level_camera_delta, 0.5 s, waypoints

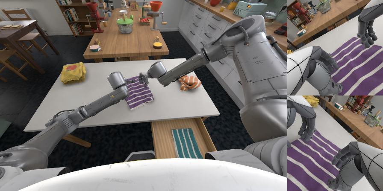R -2 550 524, -8 100 -4, -50 0 87, 39, tips 14 23 134, 25 78 135, 6 79 135, -11 79 131. L -137 552 477, 8 100 3, 28 1 -96, 39, tips 14 -23 134, 25 -78 135, 6 -78 136, -11 -80 132. Base. Camera 1414, 0 80 60, 100 0 0

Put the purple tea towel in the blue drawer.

R489509508501500501499t500499500i500500500m500499500r500500500 L499505501500500500501t500501500i500500500m500500500r500500500 B500500500
